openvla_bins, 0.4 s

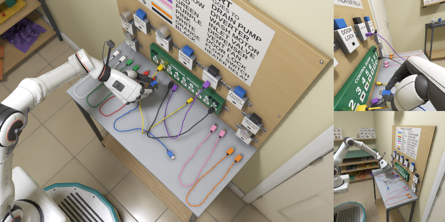R -60 -111 1383, 60 -11 79, 56 77 -32, 2, tips 20 51 176, 22 84 178, 9 64 89, -14 61 79, -31 60 72. Base. Camera 1368, -1 -38 -92

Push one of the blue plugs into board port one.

96 86 137 128 111 83 0 128 128 128 128 128 128 128 128 128 128 128 128 128 128 128 128 128 128
